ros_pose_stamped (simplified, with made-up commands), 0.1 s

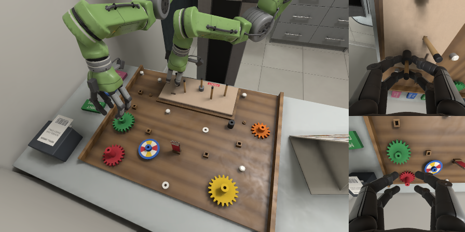R 623 -211 158, 26 0 -97, 0 100 0, 34, tips 18 -25 146, 18 25 146, -18 24 146, -18 -24 146. L 364 -115 67, 4 -27 -96, 98 18 -1, 16, tips 18 15 146, 18 -16 146, -18 -7 143, -18 6 143. Base. Camera 838 122 596, -48 -26 -84, -35 93 -9
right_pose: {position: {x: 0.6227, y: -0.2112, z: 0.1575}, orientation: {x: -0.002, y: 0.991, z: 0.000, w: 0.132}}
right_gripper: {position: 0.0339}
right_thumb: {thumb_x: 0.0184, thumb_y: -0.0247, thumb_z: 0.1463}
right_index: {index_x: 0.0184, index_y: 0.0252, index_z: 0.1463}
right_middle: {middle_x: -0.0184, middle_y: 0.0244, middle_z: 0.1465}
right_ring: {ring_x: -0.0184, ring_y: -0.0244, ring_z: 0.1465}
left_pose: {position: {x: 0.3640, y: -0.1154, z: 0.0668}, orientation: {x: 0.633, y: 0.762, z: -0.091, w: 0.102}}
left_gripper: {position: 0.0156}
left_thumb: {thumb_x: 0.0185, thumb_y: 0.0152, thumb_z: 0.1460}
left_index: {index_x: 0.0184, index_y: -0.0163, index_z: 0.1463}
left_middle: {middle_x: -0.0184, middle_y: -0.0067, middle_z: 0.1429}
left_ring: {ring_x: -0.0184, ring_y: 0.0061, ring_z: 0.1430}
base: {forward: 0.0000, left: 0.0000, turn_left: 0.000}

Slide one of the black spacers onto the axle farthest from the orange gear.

right_pose: {position: {x: 0.6228, y: -0.2114, z: 0.1574}, orientation: {x: -0.002, y: 0.991, z: 0.000, w: 0.132}}
right_thumb: {thumb_x: 0.0184, thumb_y: -0.0248, thumb_z: 0.1462}
right_index: {index_x: 0.0184, index_y: 0.0253, index_z: 0.1463}
right_middle: {middle_x: -0.0184, middle_y: 0.0255, middle_z: 0.1460}
right_ring: {ring_x: -0.0184, ring_y: -0.0245, ring_z: 0.1461}
left_pose: {position: {x: 0.3640, y: -0.1157, z: 0.0654}, orientation: {x: 0.633, y: 0.762, z: -0.090, w: 0.102}}
left_gripper: {position: 0.0008}
left_thumb: {thumb_x: 0.0185, thumb_y: 0.0064, thumb_z: 0.1426}
left_index: {index_x: 0.0184, index_y: -0.0043, index_z: 0.1415}
left_middle: {middle_x: -0.0184, middle_y: -0.0027, middle_z: 0.1411}
left_ring: {ring_x: -0.0184, ring_y: 0.0020, ring_z: 0.1412}
base: {forward: -0.0001, left: 0.0001, turn_left: 0.000}
